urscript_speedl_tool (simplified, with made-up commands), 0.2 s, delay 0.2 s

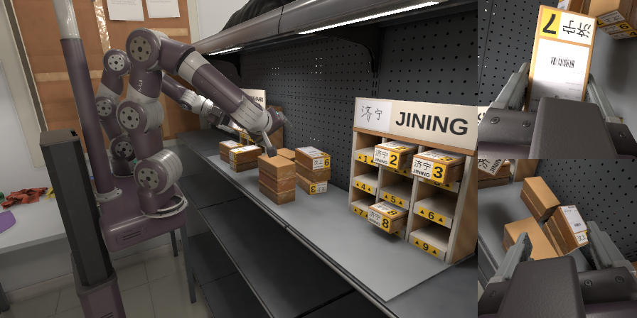R 103 193 827, 41 43 80, 80 -59 -10, 81. L -5 193 1036, 89 42 -19, -45 86 -23, 73. Base. Camera 423, -2 31 95, 100 6 0

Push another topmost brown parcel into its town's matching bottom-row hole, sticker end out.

right: speedl(in_tool([0.201, -0.068, 0.088, 0.12, 0.58, -0.93]), a=5)
right: rq_move(35)
left: speedl(in_tool([0.000, 0.000, 0.000, 0.00, 0.00, 0.00]), a=5)
left: rq_move(65)
set_base([0.000, 0.000, 0.00])
